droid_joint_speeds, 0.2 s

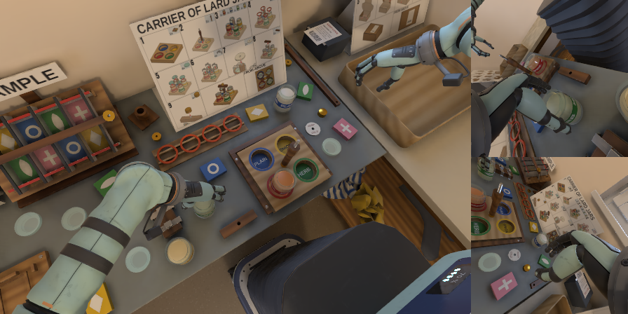R joints 35 94 -34 124 101 -55 23, 423 -302 210, -2 -1 -100, 82 57 -2, 36, tips 13 15 104, 18 64 105, 3 64 106. L joints 53 63 -63 103 126 -68 -49, 400 177 74, 1 0 -100, 25 97 0, 76, tips 13 5 105, 18 -83 106, 4 -84 106. Torso joints 280. Base. Camera 255 210 656, 33 -25 -91, -51 -86 6

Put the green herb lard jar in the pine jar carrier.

[0.00, 0.00, 0.00, 0.00, 0.00, 0.00, 0.00, 0.55, 0.000, 0.000, 0.000, 0.000, 0.000, 0.000, 0.000, 0.000, 0.000, -0.10, -0.09, -0.02, -0.11, -0.09, 0.05, -0.11, 0.05, 0.000, 0.000, 0.000, 0.000, 0.000, 0.000, 0.000, 0.000, 0.000, 0.000, 0.000, 0.000, 0.00]
